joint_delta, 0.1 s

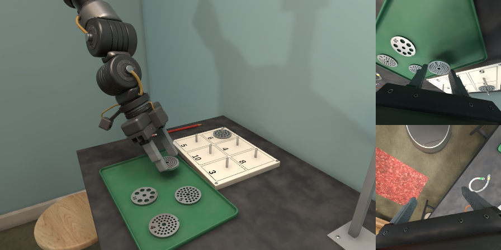R joints 123 -2 -114 95 -62 31 -172, 487 3 219, 0 0 -100, 0 100 0, 110. L joints 4 104 -41 129 -27 -22 113, 368 520 46, 46 0 -89, 0 100 0, 53. Torso joints 687. Camera 569 62 356, -28 86 -42, 95 30 -3

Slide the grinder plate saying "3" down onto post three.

R501499500497499502498500 L495523575488443551541490 T498
